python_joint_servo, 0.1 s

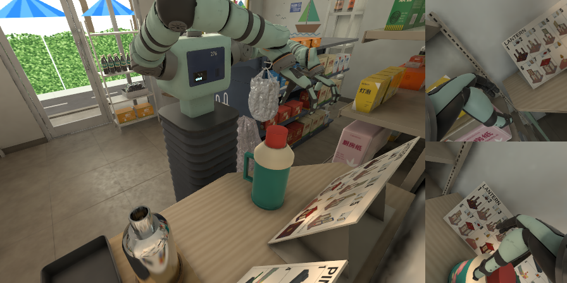R joints 115 33 -95 101 -129 82 -108, 462 39 327, 0 0 -100, 100 4 0, 81, tips 13 -9 104, 18 88 105, 3 87 105. L joints 6 89 -10 128 71 -56 75, 418 339 250, 15 -21 -97, -99 -8 -14, 49, tips 13 -9 105, 18 -70 106, 4 -70 105. Torso joints 392. Base. Camera 745 -506 559, -67 52 -53, 63 78 -4
right.servo_j([2.000, 0.576, -1.655, 1.765, -2.244, 1.433, -1.884])
right.gripper.move(0.081)
right.move_thumb(0.013, -0.009, 0.104)
right.move_index(0.018, 0.088, 0.105)
right.move_middle(0.003, 0.087, 0.105)
left.servo_j([0.109, 1.551, -0.182, 2.233, 1.243, -0.983, 1.314])
left.gripper.move(0.049)
left.move_thumb(0.013, -0.009, 0.105)
left.move_index(0.018, -0.070, 0.106)
left.move_middle(0.004, -0.070, 0.105)
torso.move(0.392)
base.move(0.000, 0.000, 0.000)

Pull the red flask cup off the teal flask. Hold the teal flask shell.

right.servo_j([1.989, 0.612, -1.662, 1.797, -2.250, 1.418, -1.887])
right.move_index(0.018, 0.088, 0.104)
left.servo_j([0.293, 1.424, -0.333, 2.284, 1.221, -1.100, 1.306])
left.move_thumb(0.013, -0.008, 0.105)
